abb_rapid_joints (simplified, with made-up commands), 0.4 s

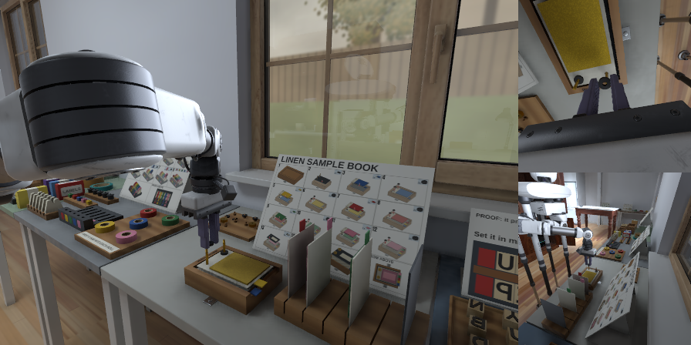R joints 84 103 -92 129 -81 80 -52, 594 -122 107, 1 0 -100, -99 -10 -1, 19. Torso joints 605. Base. Camera 222 -593 392, 74 64 -21, 65 -76 -1
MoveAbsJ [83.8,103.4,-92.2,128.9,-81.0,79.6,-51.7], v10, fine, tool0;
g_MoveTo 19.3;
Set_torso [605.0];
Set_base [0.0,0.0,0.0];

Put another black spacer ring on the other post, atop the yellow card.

MoveAbsJ [83.9,103.2,-92.4,129.3,-81.2,79.3,-51.5], v10, fine, tool0;
g_MoveTo 14.4;
Set_base [0.0,-0.1,0.0];
